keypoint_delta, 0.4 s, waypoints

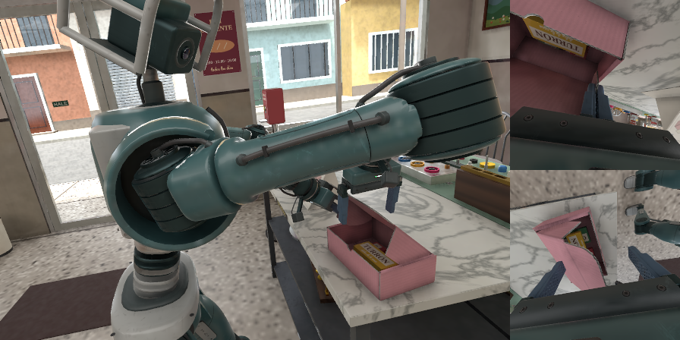R 220 324 613, -3 99 16, -97 1 -24, 110. L 207 405 783, 70 69 21, -37 10 92, 2. Base. Camera 530, -3 30 95, 99 11 0

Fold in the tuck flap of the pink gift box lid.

R494528556493500510496497498 L499500500504498496500499504 B500500500
